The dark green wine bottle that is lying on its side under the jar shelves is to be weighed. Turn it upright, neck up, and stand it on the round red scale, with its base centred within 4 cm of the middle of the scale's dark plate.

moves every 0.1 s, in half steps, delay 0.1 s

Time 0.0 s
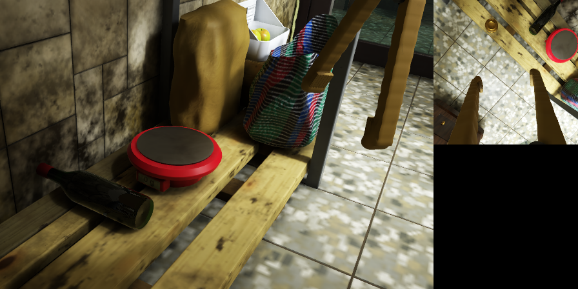C529 R558566400486599505462490592140

hold
R489506505498502501500
R474518513496506501500
R458532521492508502500
R444540525488510503500
R433546530489512507500
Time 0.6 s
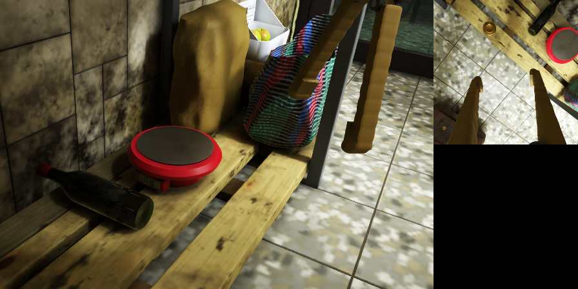C529 R550572404486599501468495595140

R428550531490514511500
R424552532489514513500
R422550535489514515500
R422550535492516519500
R424550532495516520500
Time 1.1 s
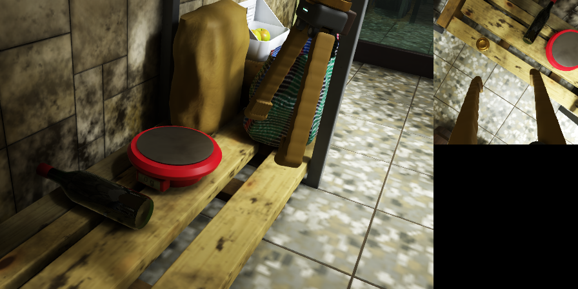C529 R531587412475597494481501598140

R424550534495516520500
R425550536497516521500
R423552537499518521500
R421554539500520523500
R420554543502520522500
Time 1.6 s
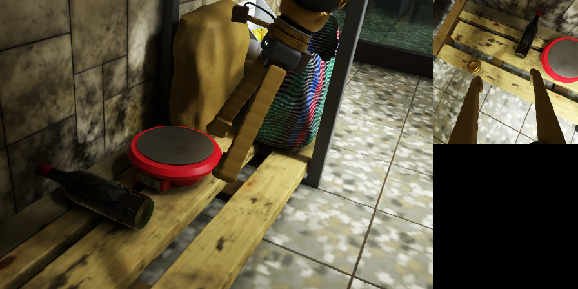C529 R513600420461592495494503600140

R419552548504522524500
R419552546504522524500
R417550546506524523500
R417548546506524521500
R417544546505522519500
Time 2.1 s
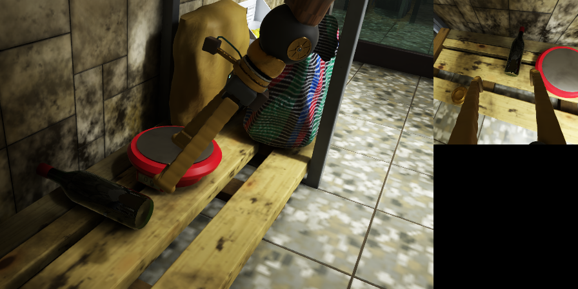C529 R491614432444583507514501599140

R423540545505522519500
R431532538506520515500
R442526532505516511500
R455518524504512509500
R471514516502508506500
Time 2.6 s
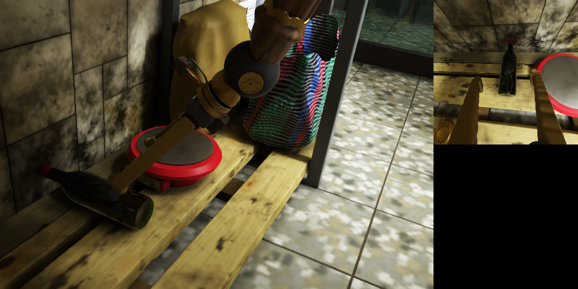C529 R472624443437575520531501595140

R486504508501504504500
hold
hold
hold
R485512506500502500476
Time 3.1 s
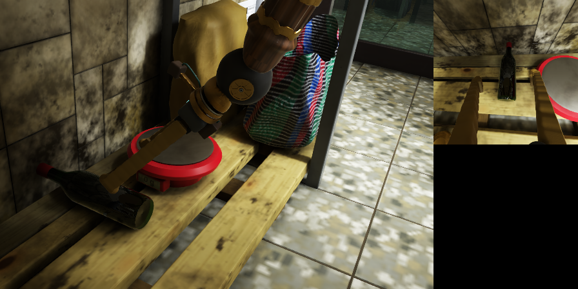C529 R470625444436574521532501595140

R470528512500504500500
R459542517499506498500
R452548521500508500500
R444556525500508500500
R443562527500508500500
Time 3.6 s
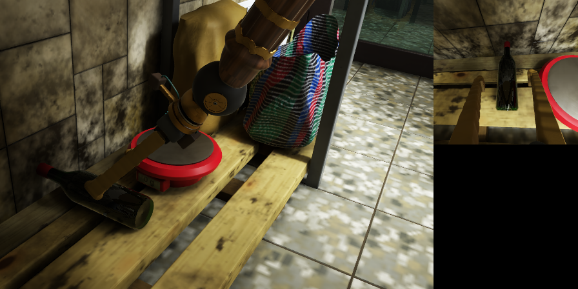C529 R461634448438575523537502593124

R445558529502510501500
R449554526503510503500
R455546524503508503500
R464538522502506501500
R473526517502504501500
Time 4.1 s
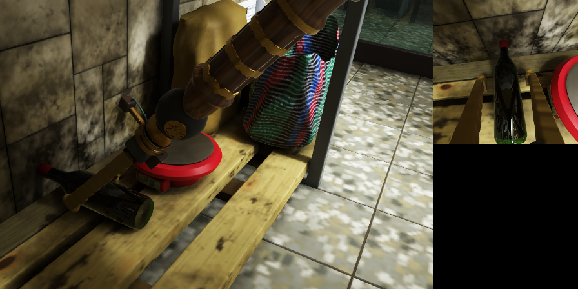C529 R447649455442576529545500589116

R481516513501504504500
R488508509
hold
hold
hold
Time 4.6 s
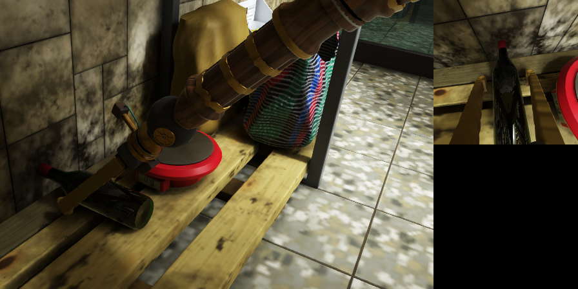C529 R445652456441575530546501589116

hold
hold
R501498502502500499460
R500498500502500499460
R500500500500500500460
hold
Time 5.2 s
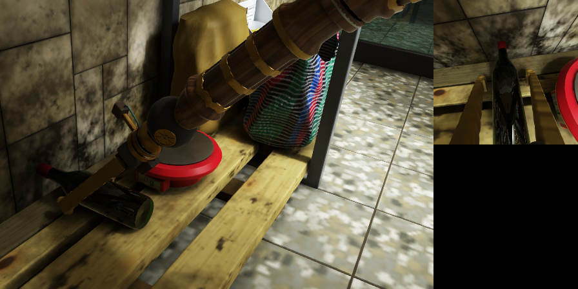C529 R445652456441575530546500589116

hold
R498498501500500500460
R500498500500500500460
R500498500500500500460
R500498500500500500460
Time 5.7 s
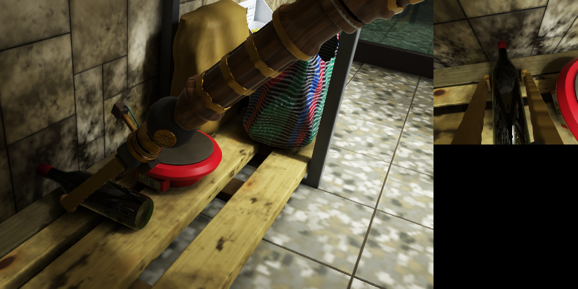C529 R445652456441575530546500589086

R500500500500500500490
R500500500500500500490
R500500500500500500490
hold
hold
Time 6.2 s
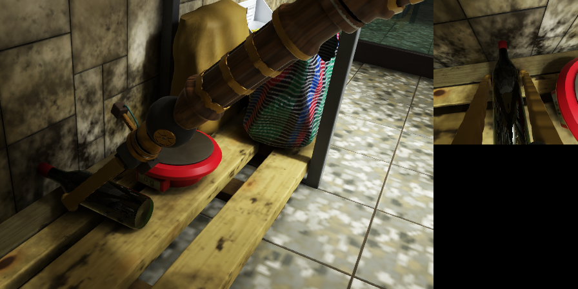C529 R445652457441575531546500589079

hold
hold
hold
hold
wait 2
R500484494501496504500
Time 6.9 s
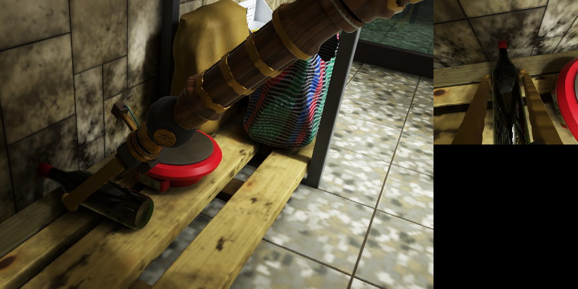C529 R445652456441575530546500589079

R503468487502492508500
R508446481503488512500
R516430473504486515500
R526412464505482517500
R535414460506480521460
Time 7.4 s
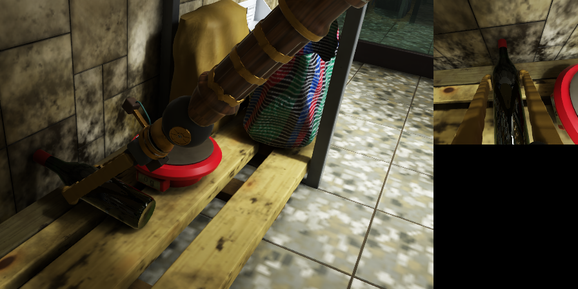C529 R446641452430566528538501593081

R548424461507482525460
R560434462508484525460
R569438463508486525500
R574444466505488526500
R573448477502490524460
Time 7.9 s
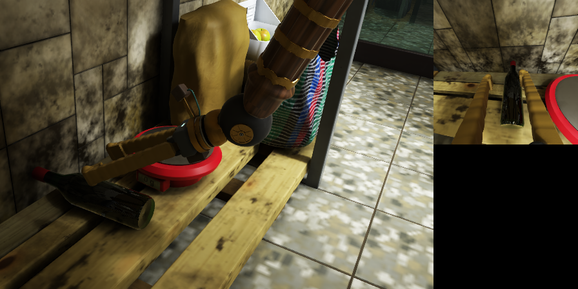C529 R461621443414546522525500597074

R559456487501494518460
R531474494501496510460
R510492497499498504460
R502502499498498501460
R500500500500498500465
